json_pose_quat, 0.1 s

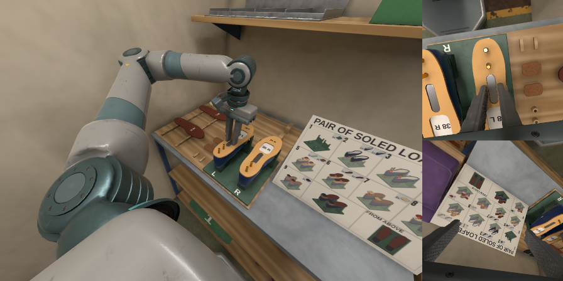R 414 -219 387, 48 26 -84, -47 88 0, 128. L 469 276 152, 0 0 -100, 0 100 0, 20. Base. Camera 114 56 541, 53 49 -69, 68 -73 0
{"right": {"position": [0.414, -0.219, 0.387], "rotation": [0.275, -0.232, 0.931, 0.069], "gripper": 0.128}, "left": {"position": [0.469, 0.276, 0.152], "rotation": [0.000, 0.000, -1.000, -0.001], "gripper": 0.020}, "base": [0.000, 0.000, 0.000]}

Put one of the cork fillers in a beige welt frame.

{"left": {"position": [0.469, 0.277, 0.159], "rotation": [0.001, -0.018, -1.000, -0.001], "gripper": 0.030}}
